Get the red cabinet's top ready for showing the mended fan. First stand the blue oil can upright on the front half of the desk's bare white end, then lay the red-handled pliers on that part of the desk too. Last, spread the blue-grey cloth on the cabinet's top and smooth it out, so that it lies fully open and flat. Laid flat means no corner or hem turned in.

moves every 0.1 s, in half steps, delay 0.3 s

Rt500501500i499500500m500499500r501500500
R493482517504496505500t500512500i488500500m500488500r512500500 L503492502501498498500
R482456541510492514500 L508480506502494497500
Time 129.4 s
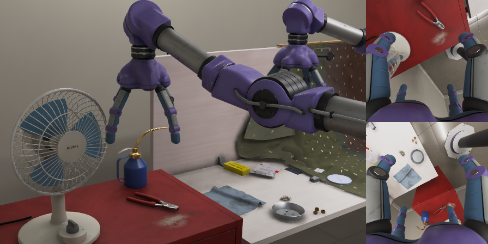C516 R592584618500600500433500425195t500390679i609500679m500609679r391500679 L478586542500600500567500575196t500610679i610500679m500390679r390500679

R469438554514488522500t500510499i489500499m500490499r510500499 L511468505502490497500
R453436552510486528500t500506499i490500499m500490499r510500499 L512460503505488496500
R438440545505484532500t500505500i489500500m500489500r511500500 L509452501505486496500
R429446537501484534500t500505500i488500500m500488500r512500500 L503446495506486494500
R427452530495486535500t500507500i487500500m500487500r513500500 L498442489508488496500
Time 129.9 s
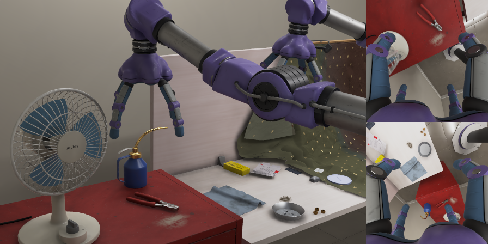C516 R587575627488599507439498421172t500404679i595500679m500596679r404500679 L480581543502600501563498578196t500610679i610500679m500390679r390500679

R424460526493488536500t500508500i488500500m500488500r512500500 L491440482507488497500
R424474526491490535500t500509500i488500500m500488500r512500500 L485440476508490498500
R426492532488490535500t500509500i488500500m500488500r512500500 L481436468509492501500
R422512537485490536500t500509500i488500500m500488500r512500500 L474440463509492501500
R420532543483490537500t500509500i488500500m500488500r512500500 L471446461509492501500
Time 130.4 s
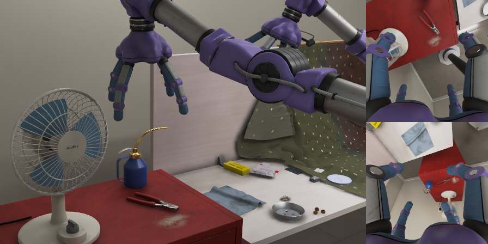C516 R568562636457590500453478414142t500415679i576500679m500577679r423500679 L479567541504600508553491584196t500610679i610500679m500390679r390500679

R424542545483494537500t500509500i488500500m500488500r512500500 L471446457511494502500
R428552546485498533500t500511500i488500500m500488500r512500500 L469454457511494502500
R441556545486500532500t500512500i488500500m500488500r512500500 L471460461509496501500
R453554538488500528500t500512500i495500500m500495500r505500500 L474466463508496503500
R460550534490504525500t500512500i495500500m500495500r505500500 L477468465508496503500
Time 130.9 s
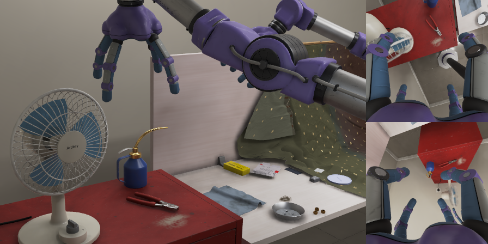C516 R549568645433573485470455416109t500430679i558500679m500558679r442500679 L472551531502598517548484587196t500610679i610500679m500390679r390500679

R463550530490504525500t500512500m500496500r504500500 L478474468506496502500
R462550528491506528500t500502499i496500499m500496499r504500499 L475472462506496502500
R457550524490508532500t500508497i484500495m500483495r517500495 L472466455509494504500
R450540517491510535500t500504500i495500499m500495499r505500499 L466466446512494503500
R449522507493510536500t500512498i487500496m500486496r514500496 L466468446512494503500
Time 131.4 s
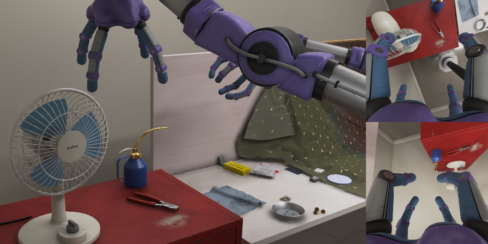C516 R537580654418553479482441421079t500449679i548500679m500548679r452500679 L466543522500597524545479587196t500610679i610500679m500390679r390500679

R452504499494510537500t500500502i508500503m500508503r492500503 L471470447509494504500
R453498495493512539500 L474472449509494504500
R454496493491514538500 L475478454508494503500
R455496491491514535500 L477480456508494503500
R456494490489516534500m500502500 L480480458508496503500
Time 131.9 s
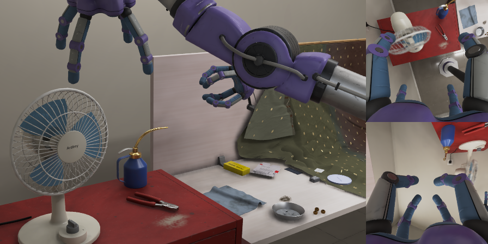C516 R524585657404523483497433426064t500456678i540500677m500540677r460500677 L458534509495594533541472587196t500610679i610500679m500390679r390500679

R456494490488518533500r499500500 L483484464508496503500
R456492487488520533500 L486490474
R457492485486522532500
R456492483483522529500 L499500497
R454490479479522527500
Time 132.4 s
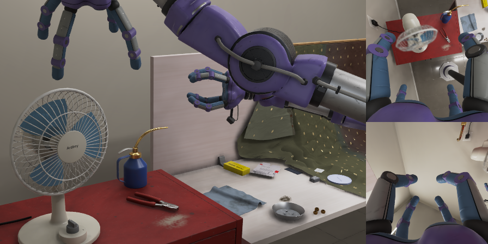C516 R512583655400492497509427432074t500453679i546500679m500547679r454500679 L452529498491591539538467586196t500610679i610500679m500390679r390500679

R452490475477524523500
R451488469477524520500
R449486465475524519500
R448486460473522515500
R445482453469518510500
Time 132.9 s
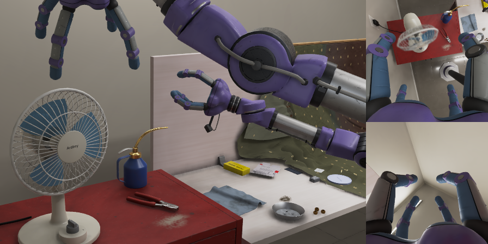C516 R501579651407470520514419443074t500453679i547500679m500547679r453500679 L452529497491592539538467586196t500610679i610500679m500390679r390500679

R440478443466516504500
R433472431464514500500
R429468423463510497500 L498500499
R435460425463506494500
R442454432463500487500
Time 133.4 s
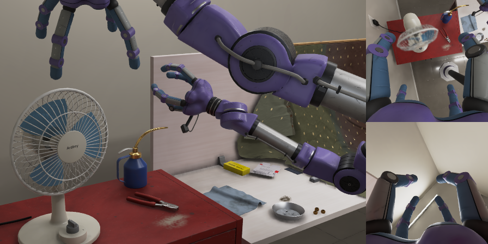C516 R486575640415470544514408464074t500453679i547500679m500547679r453500679 L452529498491592539538467586196t500610679i610500679m500390679r390500679

R453456449466498479500
R465468474472496474500
R474486492474496470500
R476502496478494468500
R475514490480492465500
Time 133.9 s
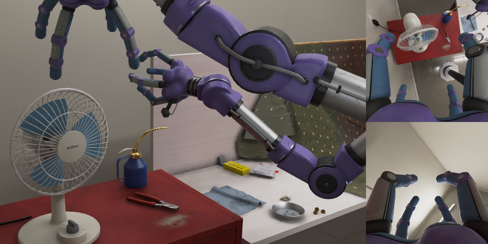C516 R471565624415494553503400495074t500453679i547500679m500547679r453500679 L452529497491592539538467586196t500610679i610500679m500390679r390500679

R476526489483490464500
R479532488483488464500
R482538488485488466500
R483538486485490466500
R487540487486490464500
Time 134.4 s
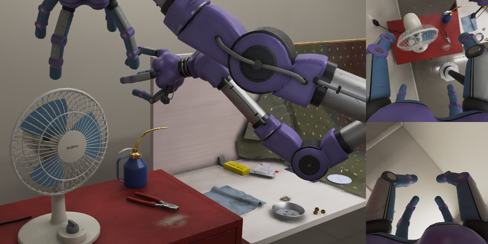C516 R464569621415529545474404512074t500453679i547500679m500547679r453500679 L452529497491592539538467586196t500610679i610500679m500390679r390500679

R492540487486488464500
R498542489486488464500
R502542489485488466500
R507540490485488466500
R513538495486490464500
